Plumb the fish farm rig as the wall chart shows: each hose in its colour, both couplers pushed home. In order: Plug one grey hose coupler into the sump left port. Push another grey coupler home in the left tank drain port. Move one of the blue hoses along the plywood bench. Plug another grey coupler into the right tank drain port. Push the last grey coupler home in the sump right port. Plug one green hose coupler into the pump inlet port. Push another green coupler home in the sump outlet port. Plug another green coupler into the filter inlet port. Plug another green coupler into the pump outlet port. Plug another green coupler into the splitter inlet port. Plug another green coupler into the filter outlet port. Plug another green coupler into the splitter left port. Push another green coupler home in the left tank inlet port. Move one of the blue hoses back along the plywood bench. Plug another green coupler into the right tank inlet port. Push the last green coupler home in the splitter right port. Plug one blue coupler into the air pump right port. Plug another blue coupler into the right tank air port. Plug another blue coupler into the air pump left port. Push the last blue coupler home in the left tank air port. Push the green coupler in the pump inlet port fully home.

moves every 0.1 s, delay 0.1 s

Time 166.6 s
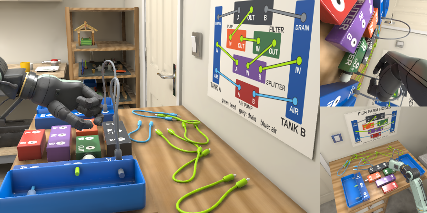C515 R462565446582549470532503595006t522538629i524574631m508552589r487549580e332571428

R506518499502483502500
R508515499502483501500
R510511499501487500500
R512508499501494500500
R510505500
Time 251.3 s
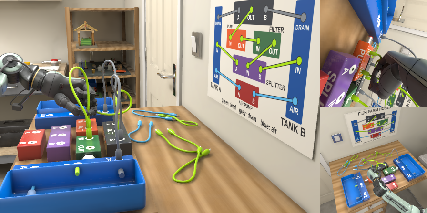C515 R449568488570541442559512580000t522546629i525563631m508554576r486552567e346571434

hold
R501500501500500500500
hold
hold
hold
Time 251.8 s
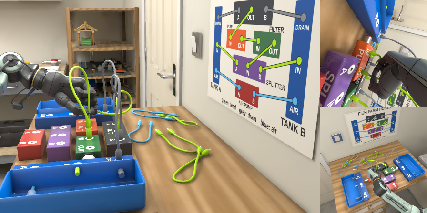C515 R450567488570542442559511580000t522546629i525563631m508554576r486552567e346571434

hold
R500500500500500500500
hold
hold
hold
R500500500500500500500
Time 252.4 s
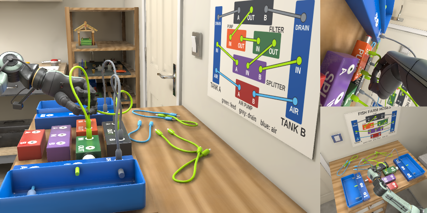C515 R450567488570542442560510580000t522546629i525563631m508554576r486552567e346571434

hold
hold
hold
Ri505477483
R499503501497499500500t503520487i504482487m500500502r500499502
R498507501495498500500t501507494i501496495m500499507r500498507
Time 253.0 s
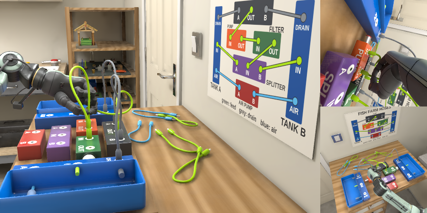C515 R450567488570542442560510580000t522546629i525563631m508554576r486551568e346571434

R498507501496498500500t500495498i499508499m500497509r500499508
Rt500493500i499511500m500499509r500499507
Rt500492501i499511501r500499506
Rt500495501i499508501m499501504
Rt500499500
